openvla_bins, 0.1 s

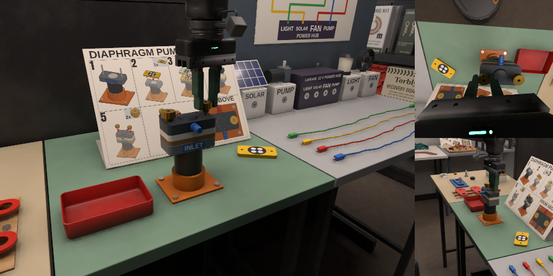R -3 -72 561, -1 92 39, -79 24 -57, 25. Camera 340, 1 -92 -40

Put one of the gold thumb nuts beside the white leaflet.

128 128 128 128 128 128 1
